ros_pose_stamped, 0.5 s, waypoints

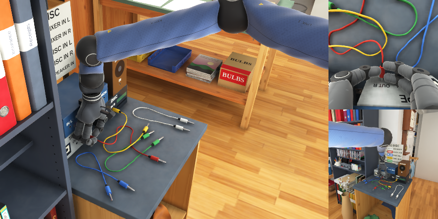R 968 -226 31, 6 0 -100, 2 100 0, 4, tips 0 -17 159, 15 8 161, -15 12 160. Base. Camera 370 527 873, 32 -74 -60, -89 -44 7
pose: {position: {x: 0.9684, y: -0.2259, z: 0.0312}, orientation: {x: 0.009, y: 0.999, z: -0.001, w: 0.031}}
gripper: {position: 0.0043}
thumb: {thumb_x: 0.0000, thumb_y: -0.0168, thumb_z: 0.1593}
index: {index_x: 0.0152, index_y: 0.0080, index_z: 0.1611}
middle: {middle_x: -0.0152, middle_y: 0.0121, middle_z: 0.1601}
base: {forward: 0.0000, left: 0.0000, turn_left: 0.000}

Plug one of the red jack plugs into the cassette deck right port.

pose: {position: {x: 0.9779, y: -0.2264, z: 0.0307}, orientation: {x: 0.009, y: 0.999, z: -0.003, w: 0.038}}
gripper: {position: 0.0000}
thumb: {thumb_x: 0.0000, thumb_y: -0.0079, thumb_z: 0.1543}
index: {index_x: 0.0152, index_y: -0.0011, index_z: 0.1568}
middle: {middle_x: -0.0152, middle_y: 0.0049, middle_z: 0.1569}
base: {forward: 0.0002, left: 0.0000, turn_left: 0.000}
